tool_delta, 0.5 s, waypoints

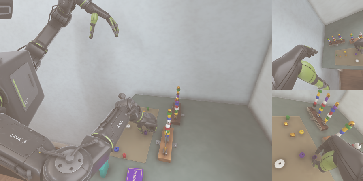R 26 515 569, -7 98 16, 92 0 40, 9, tips 15 30 124, 15 64 125, 7 43 74, -10 40 66, -21 39 60. L -153 105 759, 0 100 0, -97 0 -24, 96, tips 15 12 123, 21 -106 124, 4 -106 125, -13 -107 122, -28 -104 102. Base. Camera 544, -2 47 88, 100 4 0

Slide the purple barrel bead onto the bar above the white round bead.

R498500512500500500491t500507499i501492499m500500499r500500499l500500499 L500500500500500500500
